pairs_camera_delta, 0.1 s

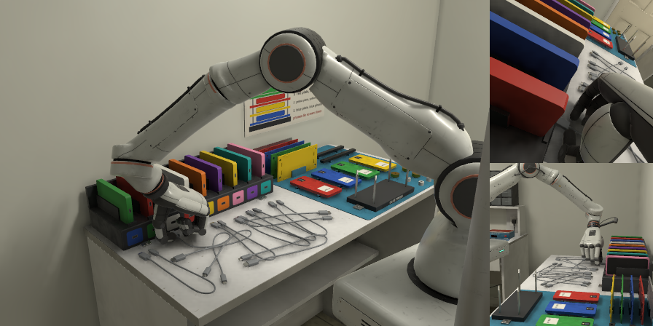R -165 195 1172, -8 90 42, 80 -19 57, 8, tips 24 45 154, 26 87 155, 9 61 103, -14 57 92, -31 56 83. Base. Camera 572, -2 -94 -34

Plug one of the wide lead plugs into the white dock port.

position x=+0 y=+1 z=+0 grip=+7 thumb thumb_x=+0 thumb_y=-5 thumb_z=+2 index index_x=-2 index_y=+6 index_z=+2 middle middle_x=+0 middle_y=+0 middle_z=+2 ring ring_x=+0 ring_y=+0 ring_z=+2 little little_x=+1 little_y=+0 little_z=+2 | base forward=+0 left=+0 turn_left=+0.0
